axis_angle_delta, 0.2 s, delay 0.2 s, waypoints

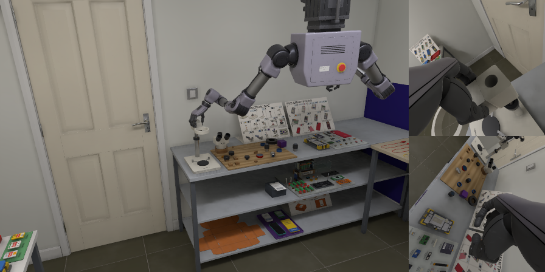R 457 -353 1213, 34 -25 -91, 11 97 -23, 4, tips 15 33 108, 22 60 109, 5 44 74, -11 40 66, -27 38 59. L 455 611 1053, 5 1 -100, 17 -98 0, 44, tips 16 -20 124, 23 -78 125, 5 -78 125, -13 -75 122, -33 -72 110. Base. Camera -1467 825 1639, 94 -13 -33, -15 -99 -5

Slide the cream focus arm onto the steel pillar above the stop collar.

right position: 0.0 0.0 -0.1; rotation: 0.79 0.31 0.53 0.1; gripper: 0.4; thumb: 0.0 -0.1 0.0; index: 0.0 0.0 0.0; middle: 0.0 0.0 -0.1; ring: 0.0 0.0 0.0; little: 0.0 0.0 -0.1
left position: -0.2 -0.2 -0.6; rotation: 0.13 -0.96 -0.26 4.2; gripper: 2.9; thumb: 0.3 -4.1 -1.6; index: -0.2 2.5 -0.6; middle: 0.0 1.4 -0.4; ring: 0.0 0.6 -0.1; little: 0.0 0.0 0.0
base: 0.0 0.0 0.0
